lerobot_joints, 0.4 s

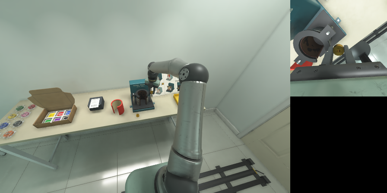R joints 27 40 36 83 -25 65 -130, 627 -47 201, 0 0 -100, -61 -80 0, 28. Torso joints 586. Base. Head -11 43. Camera 14 133 743, 72 -14 -68, -20 -98 0
{"j1.pos": 27.2, "j2.pos": 40.4, "j3.pos": 35.5, "j4.pos": 82.5, "j5.pos": -24.7, "j6.pos": 64.8, "j7.pos": -130.4, "grip.pos": 26, "t1.pos": 586.2, "forward.pos": 0.0, "left.pos": 0.0, "turn_left.pos": 0.0, "pan.pos": -11.4, "tilt.pos": 43.0}

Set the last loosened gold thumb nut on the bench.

{"j1.pos": 22.5, "j2.pos": 32.1, "j3.pos": 23.9, "j4.pos": 100.3, "j5.pos": -16.4, "j6.pos": 50.8, "j7.pos": -83.6, "grip.pos": 0, "t1.pos": 586.1, "forward.pos": 0.0, "left.pos": -0.1, "turn_left.pos": 0.0, "pan.pos": -11.4, "tilt.pos": 43.0}
